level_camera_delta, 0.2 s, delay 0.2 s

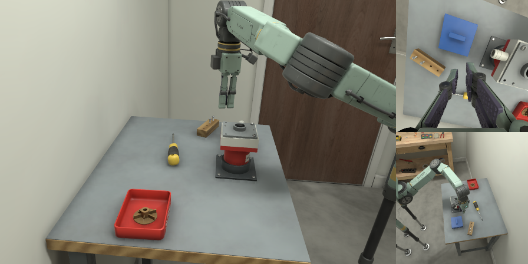R 94 323 903, 1 100 -1, 21 -1 -98, 15. Base. Camera 473, 2 43 90, 100 -4 0

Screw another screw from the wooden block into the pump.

R470557587500423501500 B500500500
